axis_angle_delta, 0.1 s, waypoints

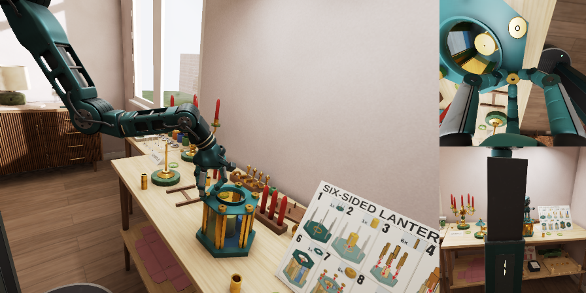R 471 -302 176, 0 0 -100, -92 39 0, 22, tips 0 -19 152, 17 10 153, -17 10 153. Base. Camera 110 -814 544, 58 75 -33, 81 -58 9

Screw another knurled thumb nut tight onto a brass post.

position: -0.2 0.0 0.3; rotation: 0.01 0.00 1.00 12.7; gripper: 2.3; thumb: 0.0 -0.2 0.0; index: 0.0 0.0 0.0; middle: 0.0 0.0 -0.1
base: 0.0 0.0 0.0
